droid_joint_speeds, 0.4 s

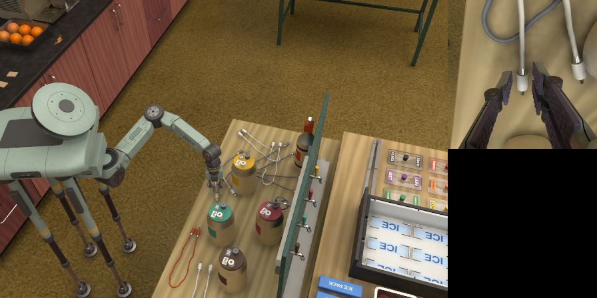R joints -59 103 93 106 73 77 -135, 717 17 41, 2 -14 -99, 100 1 2, 27. Torso joints 540. Base. Camera 772 -1304 1822, 0 67 -75, 100 -4 -4

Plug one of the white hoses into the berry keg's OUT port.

[0.02, -0.04, 0.07, 0.01, 0.06, -0.06, -0.02, 0.78, 0.000, 0.000, 0.000, 0.000]
